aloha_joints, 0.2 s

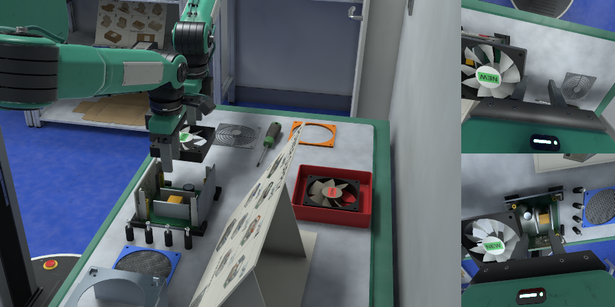R joints 104 35 -115 117 -88 69 78, 497 -132 136, 1 0 -100, 1 -100 0, 43. L joints 90 27 -98 111 87 -83 85, 497 51 137, -1 1 -100, -1 100 1, 44. Torso joints 682. Base. Camera 859 -1146 795, -19 84 -52, 98 22 0
[1.571, 0.465, -1.718, 1.932, 1.519, -1.445, 1.480, 0.40, 1.815, 0.619, -2.016, 2.036, -1.537, 1.212, 1.358, 0.39, 0.682, 0.000, 0.000, 0.000]

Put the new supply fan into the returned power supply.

[1.573, 0.341, -1.709, 1.846, 1.530, -1.436, 1.516, 0.41, 1.832, 0.733, -2.036, 2.050, -1.540, 1.223, 1.257, 0.40, 0.679, 0.000, 0.000, 0.000]
